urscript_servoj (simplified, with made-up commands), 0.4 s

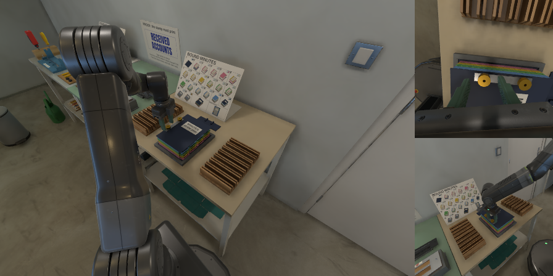R joints 35 48 71 0 62 128, 500 -384 889, 0 0 -100, 31 -95 0, 50. Torso joints 419. Base. Head -44 45. Camera -110 -59 1462, 50 -49 -71, -70 -72 0
servoj([0.6028, 0.8292, 1.2305, -0.0044, 1.0783, 2.2290])
rq_move(138)
set_torso([0.419])
set_base([0.000, 0.000, 0.0000])
set_head([-0.7729, 0.7869])

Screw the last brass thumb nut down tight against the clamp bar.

servoj([0.6001, 0.6668, 1.2698, -0.0042, 1.2015, 2.2310])
set_base([0.000, 0.000, -0.0001])
